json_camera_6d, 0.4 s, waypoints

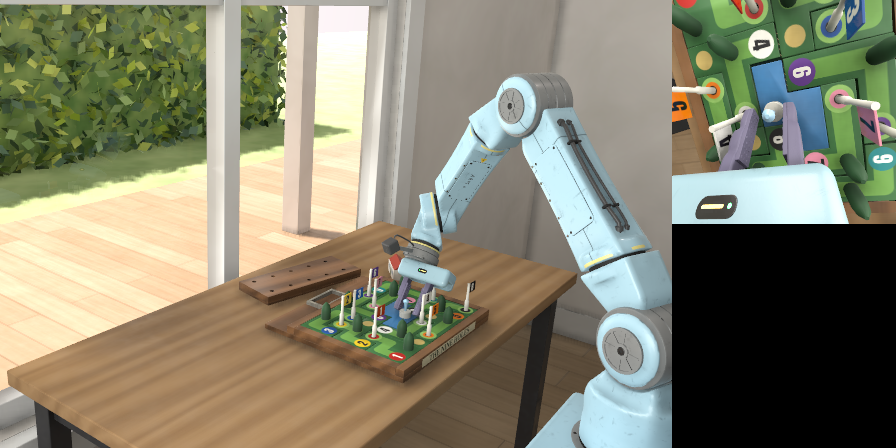R 126 154 1411, -38 91 -19, -80 -22 56, 30. Base. Camera 1407, 5 -95 -31
{"arm": {"position": [0.126, 0.154, 1.411], "rotation": [-0.467, -0.363, -0.807, -0.798, -0.221, 0.561], "gripper": 0.030}, "base": [0.000, 0.000, 0.000]}

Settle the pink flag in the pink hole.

{"arm": {"position": [0.137, 0.096, 1.416], "rotation": [-0.625, -0.411, -0.663, -0.608, -0.275, 0.745], "gripper": 0.030}, "base": [0.000, 0.000, 0.000]}
